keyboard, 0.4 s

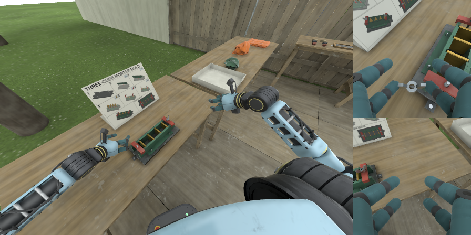R 195 386 446, -37 64 67, 88 0 48, 34, tips 19 -25 131, 19 25 131, -19 25 131, -19 -25 131. L -276 510 306, 12 62 78, 99 1 -15, 54, tips 19 35 131, 19 -35 131, -19 -27 130, -19 27 131. Base. Camera 641, 0 75 67, 100 0 0

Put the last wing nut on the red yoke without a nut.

R> x1 L> d45 f1 e7
